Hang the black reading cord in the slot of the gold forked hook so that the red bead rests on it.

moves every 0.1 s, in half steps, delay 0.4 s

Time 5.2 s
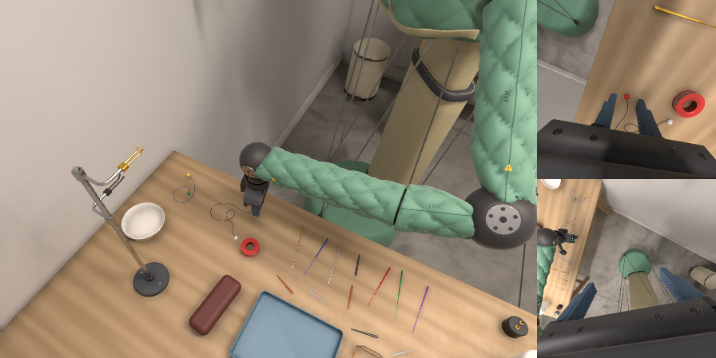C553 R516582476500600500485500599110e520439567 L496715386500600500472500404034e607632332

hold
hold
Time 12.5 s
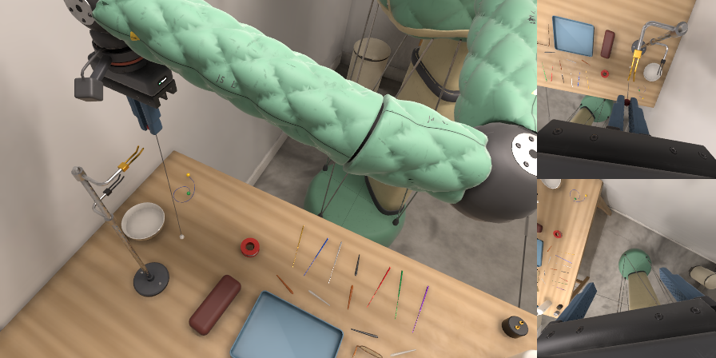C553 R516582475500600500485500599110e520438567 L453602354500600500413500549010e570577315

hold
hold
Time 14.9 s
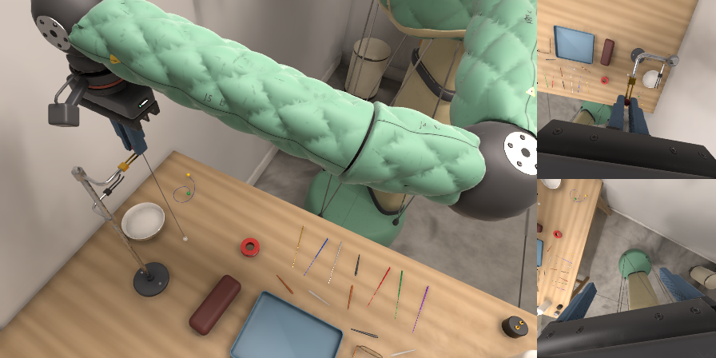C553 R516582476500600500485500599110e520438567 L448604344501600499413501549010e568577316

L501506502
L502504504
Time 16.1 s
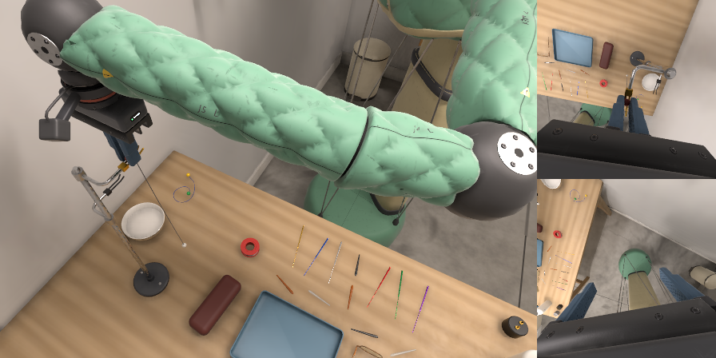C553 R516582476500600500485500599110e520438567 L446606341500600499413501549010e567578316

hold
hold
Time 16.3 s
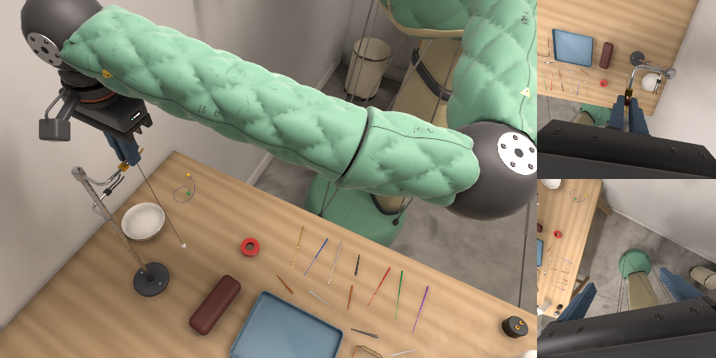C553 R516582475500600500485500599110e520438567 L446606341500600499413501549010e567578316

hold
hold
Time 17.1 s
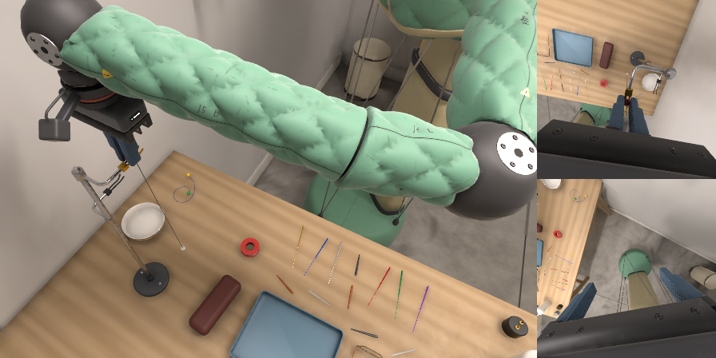C553 R516582475500600500485500599110e520438567 L446606341501600499413501549025e567578317

L504476503501500502540
L502462504501500502540
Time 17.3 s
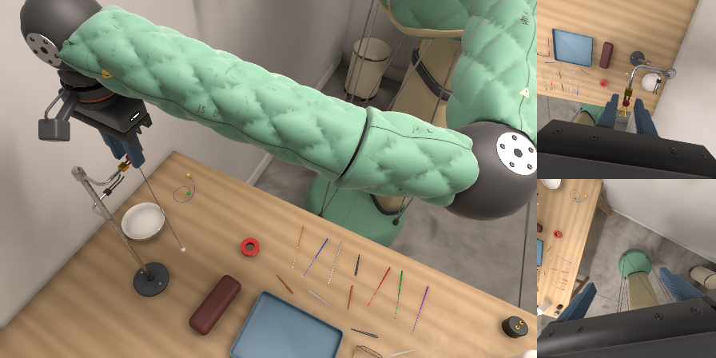C553 R516582475500600500485500599110e520438567 L445606341501600499413501549028e567578317

L507452512500500500540
L518442529500500500540
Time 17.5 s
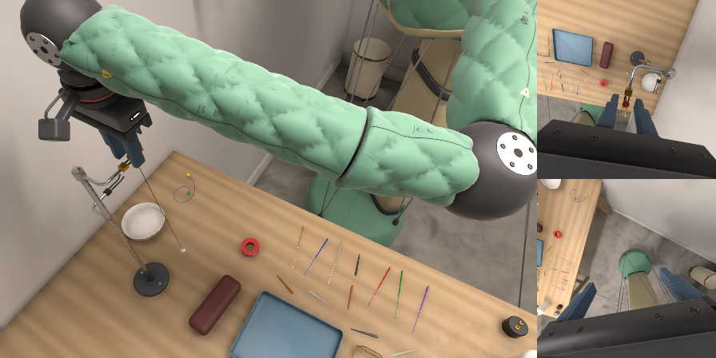C553 R516582475500600500485500599110e520438567 L446606341501600499413501549028e567577316

L526444545500500500522e494470497
L533460559e499466494
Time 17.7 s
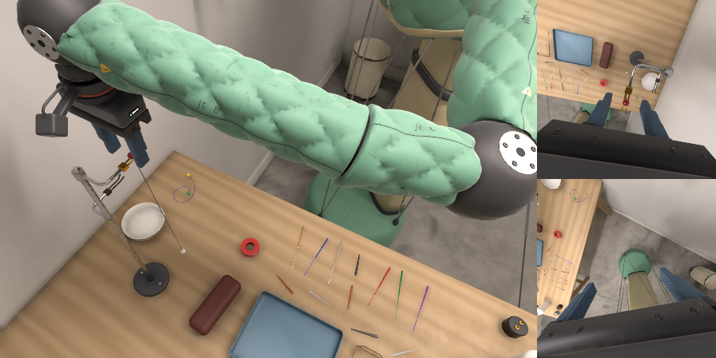C553 R516582475500600500485500599110e520438567 L446602341500600500413500549068e567576316

L536476565
L532486556
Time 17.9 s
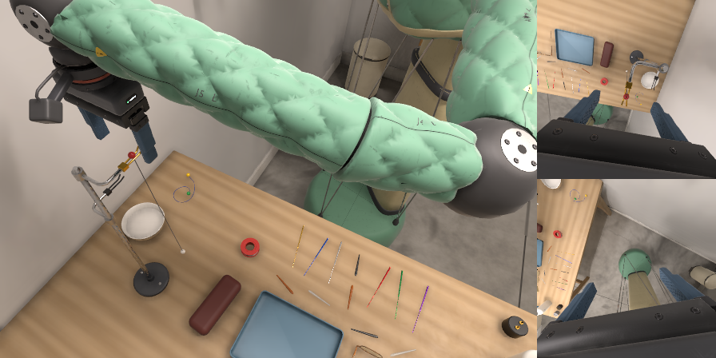C553 R516582475500600500485500599110e520438567 L446598343500600500413500549099e566576316

L524488542
L517492527
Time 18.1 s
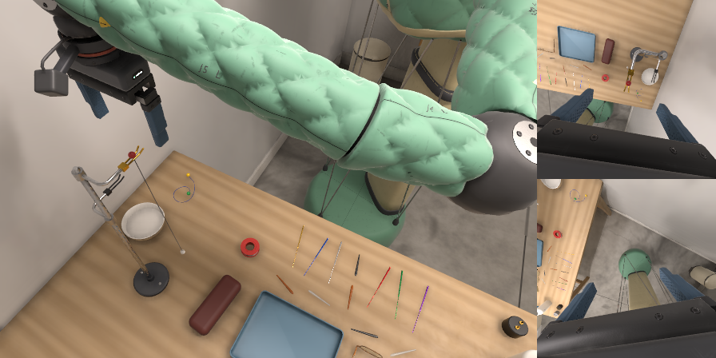C553 R516582475500600500485500599110e520438567 L449593348500600500413500549110e567572315

L511494517
hold
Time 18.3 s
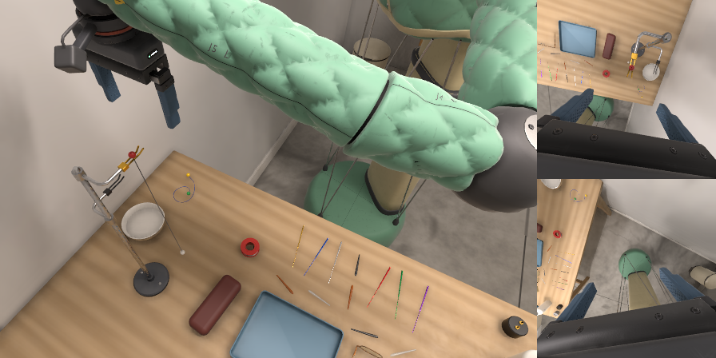C553 R516582476500600500485500599110e520438567 L454591356500600499413500549110e568570314

L503496505
hold
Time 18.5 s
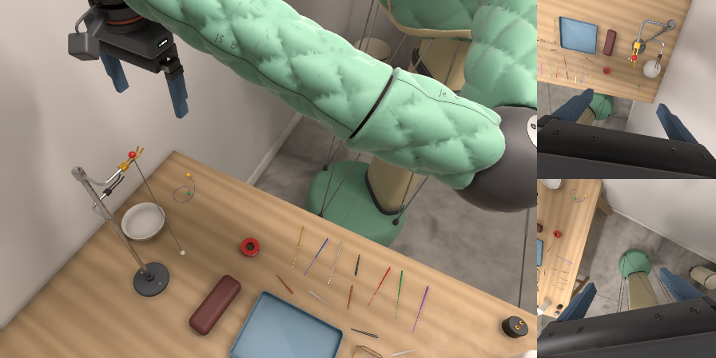C553 R516582476500600500485500599110e520439567 L456590359500600499413500549110e568570314

hold
hold
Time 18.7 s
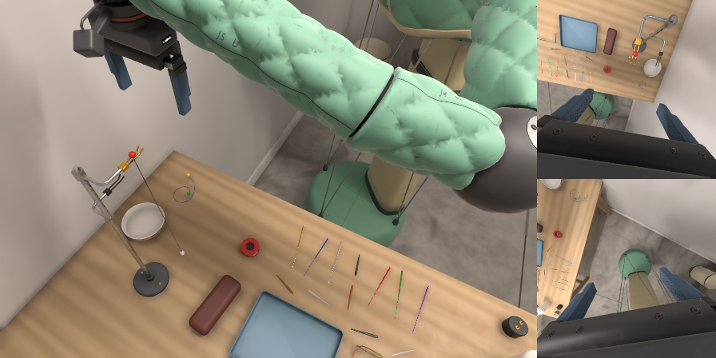C553 R516582475500600500485500599110e520439567 L456590360500600500413500549110e569570314

hold
L503496505
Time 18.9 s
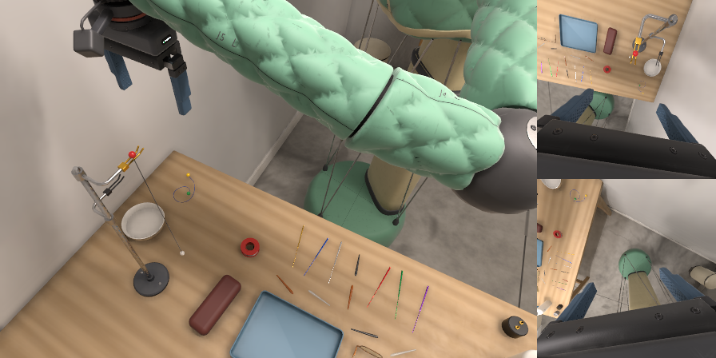C553 R516582475500600500485500599110e520438567 L456590360500600500413500549110e568570314

hold
hold
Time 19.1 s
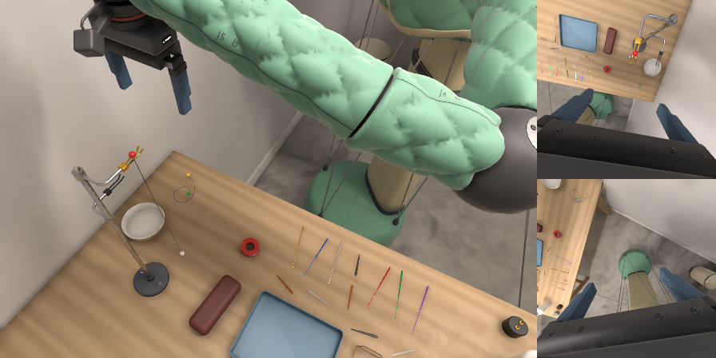C553 R516582476500600500485500599110e520438567 L456590360500600500413500549110e568570314

hold
hold
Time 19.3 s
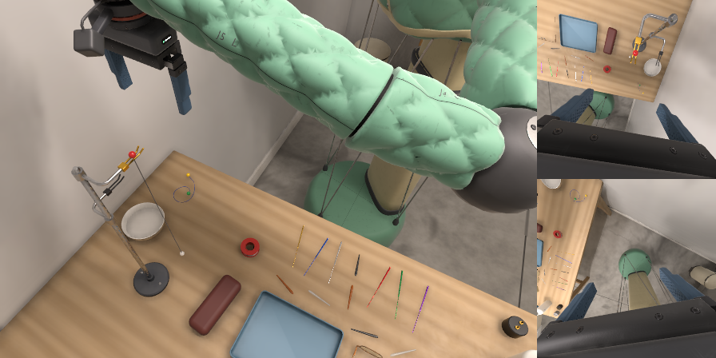C553 R516582476500600500485500599110e520439567 L456590360500600500413500549110e568570314

hold
hold
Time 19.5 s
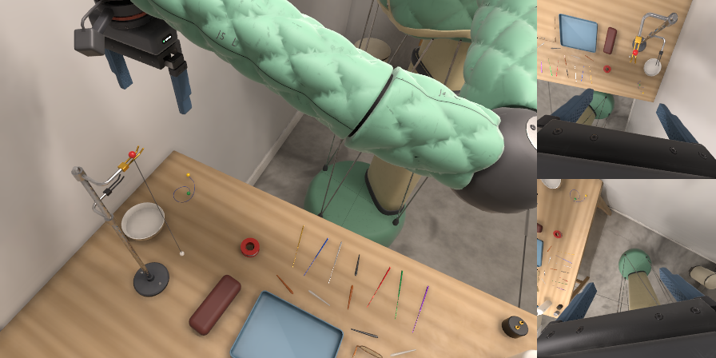C553 R516582475500600500485500599110e520439567 L456590360500600500413500549110e568570314

hold
hold
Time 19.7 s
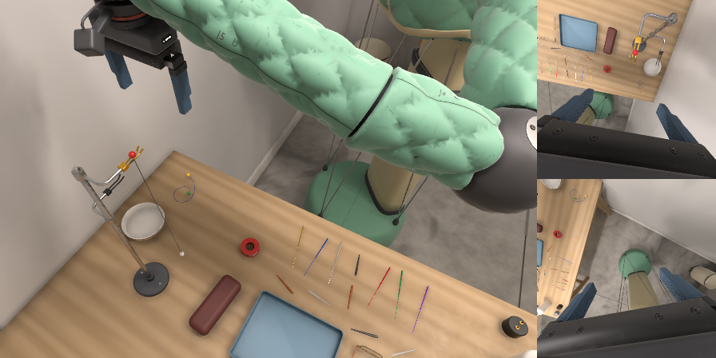C553 R516582475500600500485500599110e520439567 L456590360500600500413500549110e568570314

hold
hold
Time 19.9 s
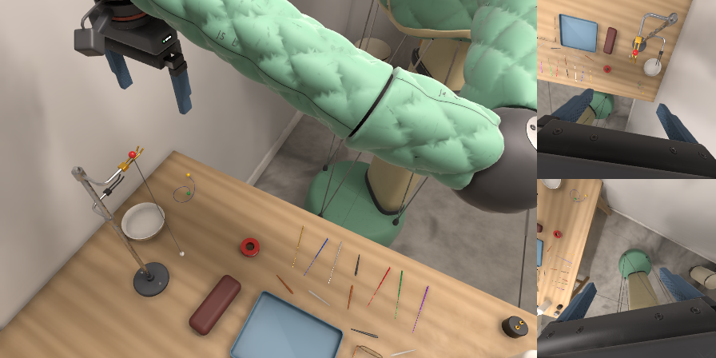C553 R516582476500600500485500599110e520438567 L456590360500600500413500549110e568570314

hold
hold
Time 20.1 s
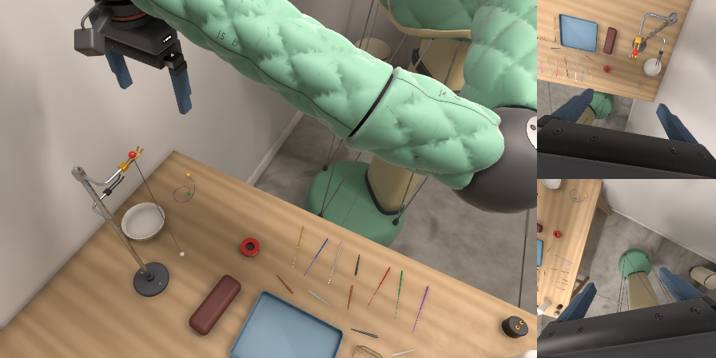C553 R516582476500600500485500599110e520438567 L456590360500600500413500549110e568570314

hold
hold
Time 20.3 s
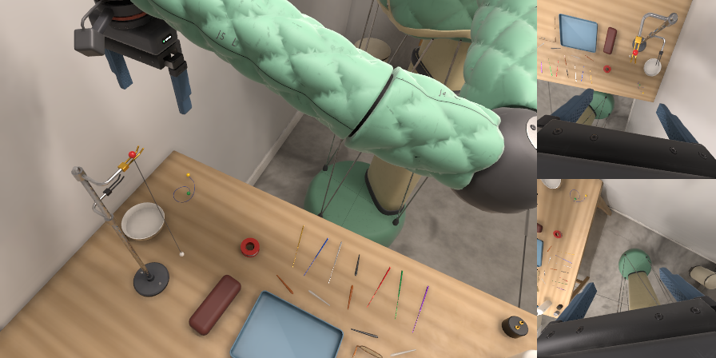C553 R516582475500600500485500599110e520439567 L456590360500600500413500549110e568570314

hold
hold
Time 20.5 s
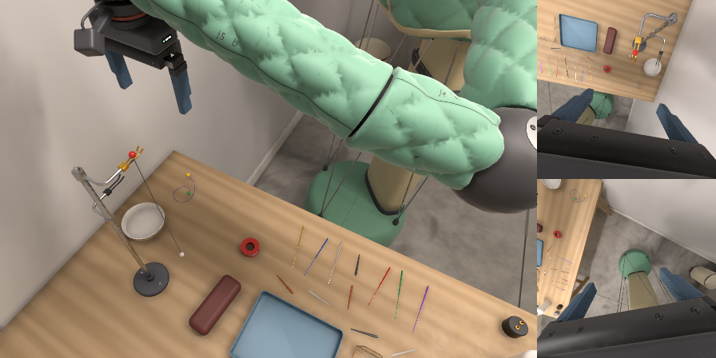C553 R516582475500600500485500599110e520439567 L456590360500600500413500549110e568570314

hold
hold
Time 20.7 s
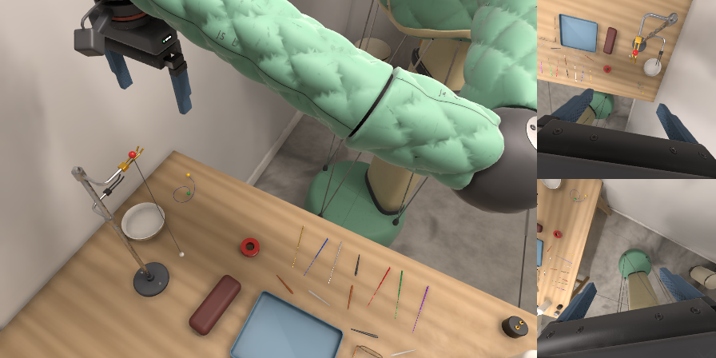C553 R516582476500600500485500599110e520439567 L456590360500600500413500549110e568570314

hold
hold
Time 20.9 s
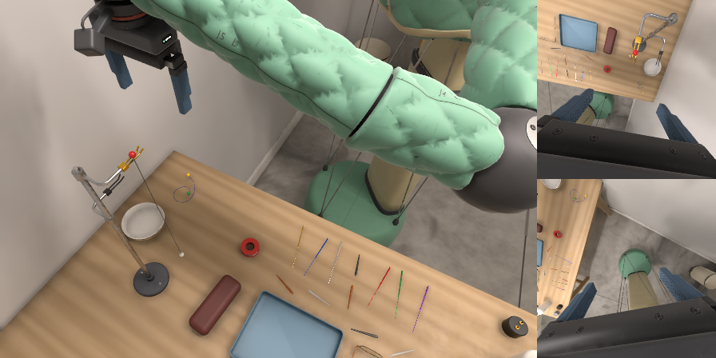C553 R516582476500600500485500599110e520439567 L456590360500600500413500549110e568570314

hold
hold
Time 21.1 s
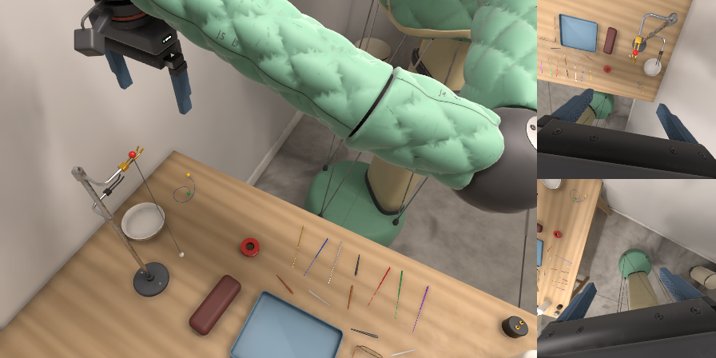C553 R516582476500600500485500599110e520439567 L456590360500600500413500549110e568570314

hold
hold
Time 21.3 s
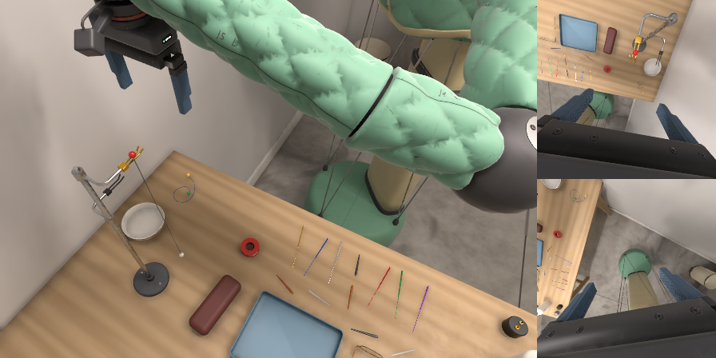C553 R516582475500600500485500599110e520439567 L456590360500600500413500549110e568570314

hold
hold
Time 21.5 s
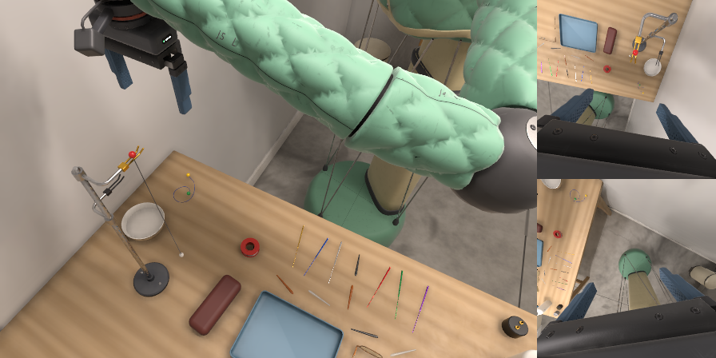C553 R516582476500600500485500599110e520439567 L456590360500600500413500549110e568570314

hold
hold
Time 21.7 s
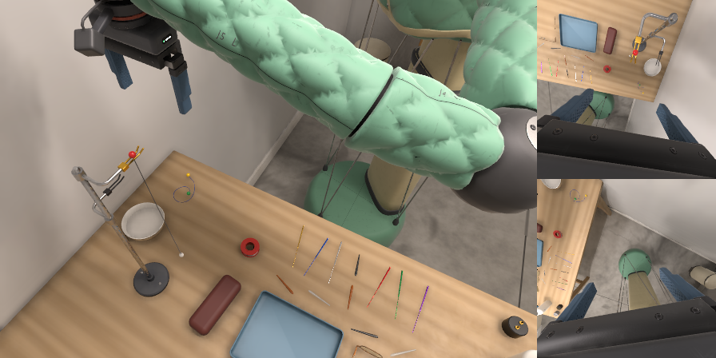C553 R516582475500600500485500599110e520439567 L456590360500600500413500549110e568570314

hold
hold
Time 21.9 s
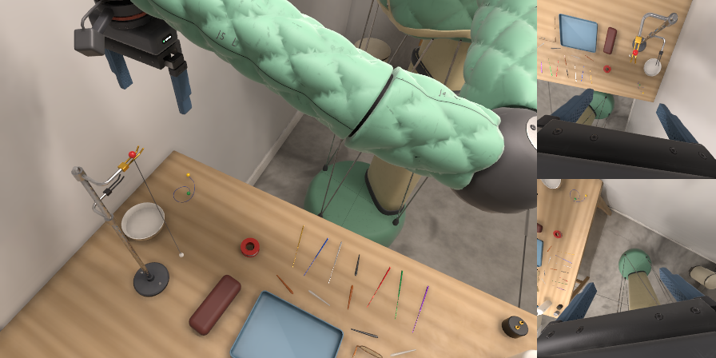C553 R516582475500600500485500599110e520439567 L456590360500600500413500549110e568570314

hold
hold
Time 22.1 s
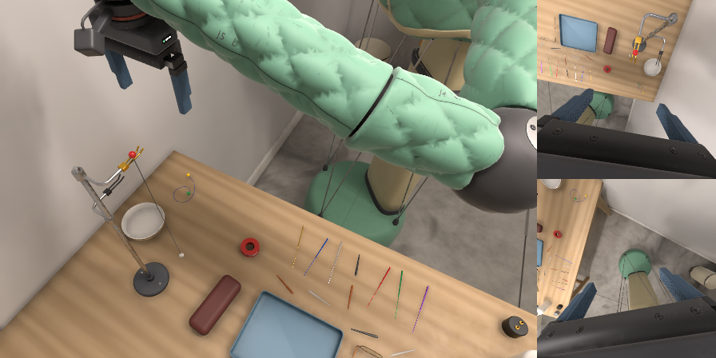C553 R516582475500600500485500599110e520439567 L456590360500600500413500549110e568570314

hold
hold
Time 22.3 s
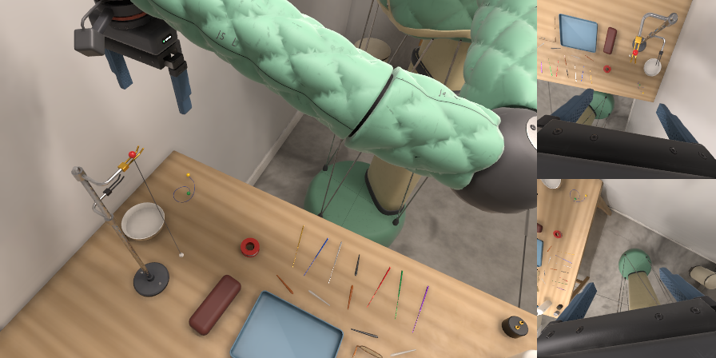C553 R516582475500600500485500599110e520439567 L456590360500600500413500549110e568570314

done
